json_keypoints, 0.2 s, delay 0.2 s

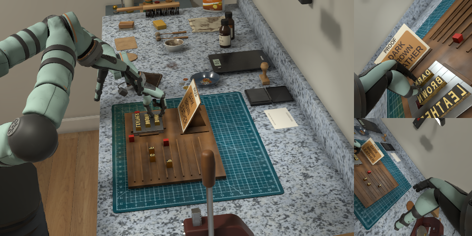R 420 -206 326, 0 0 -100, 100 0 0, 81, tips 13 -10 103, 18 89 104, 3 90 105. L 581 164 44, 0 2 -100, -99 17 1, 7, tips 13 -25 104, 13 -53 105, 6 -38 53. Base. Camera 260 -1457 952, 20 85 -49, 96 -27 -6
{"right": {"points": [419.8, -206.3, 446.0, 369.5, -206.4, 326.1, 470.1, -206.2, 326.0], "thumb": [12.6, -10.3, 103.3], "index": [17.8, 89.0, 104.3], "middle": [3.4, 89.6, 105.3]}, "left": {"points": [581.4, 162.3, 163.9, 567.6, 166.5, 44.0, 594.6, 161.8, 43.9], "thumb": [13.1, -25.1, 104.1], "index": [13.0, -52.7, 104.9], "middle": [5.9, -37.6, 52.9]}, "base": [0.0, 0.0, 0.000]}

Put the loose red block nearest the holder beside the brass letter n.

{"right": {"points": [419.1, -206.4, 446.3, 368.9, -206.4, 326.3, 469.5, -206.2, 326.4]}, "left": {"points": [560.7, 144.6, 183.4, 546.8, 148.9, 63.5, 574.4, 144.1, 63.3], "thumb": [13.1, -24.1, 104.0], "index": [13.0, -53.6, 104.8], "middle": [5.9, -36.6, 56.9]}}
